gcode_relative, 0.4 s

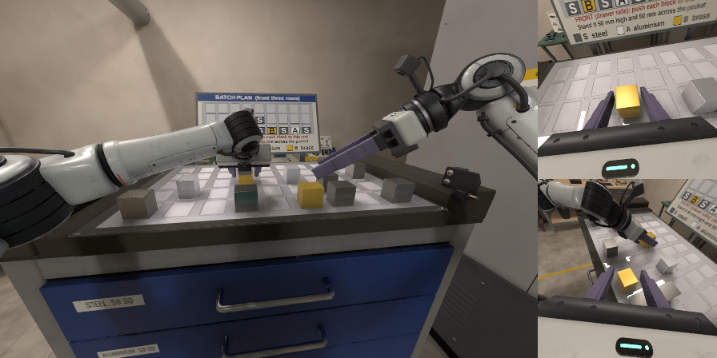R 548 -103 344, 31 76 -57, 93 -38 0, 60. L 724 94 276, 82 13 -56, 15 -99 0, 60. Base. Head 2 19. Camera 163 3 448, 95 3 -33, 3 -100 0

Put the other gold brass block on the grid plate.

T2 G91 G1 X0.0 Y0.0 Z0.0 A0.0 B0.0 C0.0 S19.0
